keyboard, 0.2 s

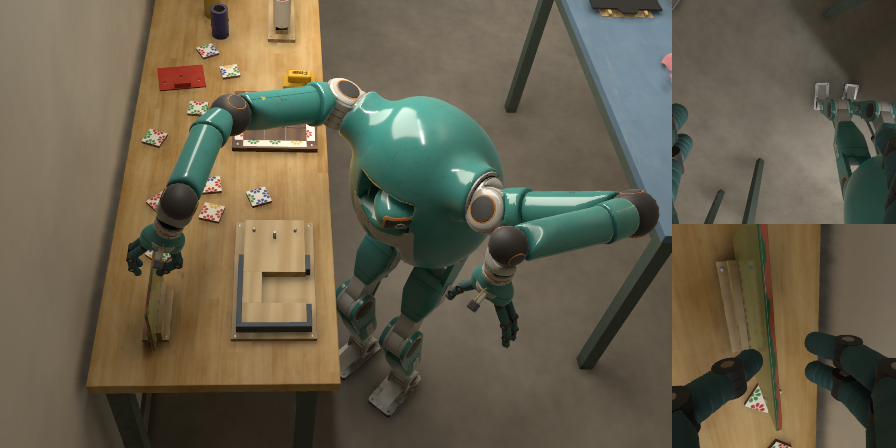R -309 1327 957, -35 94 -1, -94 -35 -5, 29, tips 0 -24 145, 12 22 146, -12 22 146. L 386 1277 835, 0 100 0, -73 0 68, 126, tips 0 75 145, 12 -74 147, -12 -74 147. Base. Camera 1518, 5 77 64, 100 -7 0

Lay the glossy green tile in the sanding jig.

R> d1 f33 w2 x6 thumb 0 3 0 index 0 -2 0 middle 0 -2 0
